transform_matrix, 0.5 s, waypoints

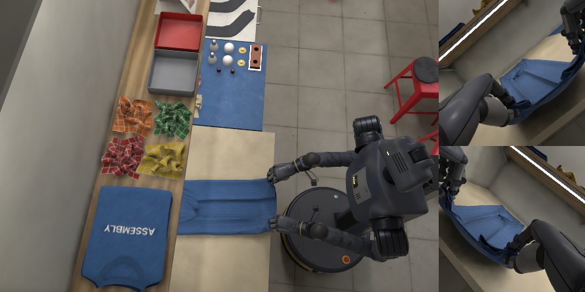R 426 -115 94, 46 13 -88, 84 24 48, 0, tips 15 36 125, 23 50 126, 5 51 126, -13 47 122, -27 49 110. L 435 72 94, 46 -15 -88, -83 28 -48, 0, tips 14 -38 125, 18 -52 126, 5 -51 125, -13 -48 122, -28 -49 110. Base. Camera 716 411 1784, -3 -39 -92, -100 3 1
right matrix: -0.274 0.842 0.464 0.426 0.962 0.240 0.132 -0.115 -0.001 0.482 -0.876 0.094; gripper: 0.000; thumb: 0.015 0.036 0.125; index: 0.023 0.050 0.126; middle: 0.005 0.051 0.126; ring: -0.013 0.047 0.122; little: -0.027 0.049 0.110
left matrix: -0.315 -0.833 0.456 0.435 -0.949 0.275 -0.153 0.072 0.002 -0.481 -0.877 0.094; gripper: 0.000; thumb: 0.014 -0.038 0.125; index: 0.018 -0.052 0.126; middle: 0.005 -0.051 0.125; ring: -0.013 -0.048 0.122; little: -0.028 -0.049 0.110
base: 0.000 0.000 0.000

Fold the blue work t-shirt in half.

right matrix: -0.273 0.862 0.427 0.441 0.962 0.246 0.120 -0.114 -0.002 0.444 -0.896 0.108; thumb: 0.018 0.063 0.114; index: 0.020 0.036 0.120; middle: 0.005 0.044 0.122
left matrix: -0.314 -0.854 0.415 0.447 -0.950 0.281 -0.140 0.073 0.003 -0.438 -0.899 0.108; thumb: 0.017 -0.062 0.115; index: 0.019 -0.037 0.120; middle: 0.005 -0.044 0.122; ring: -0.013 -0.047 0.122; little: -0.028 -0.050 0.110
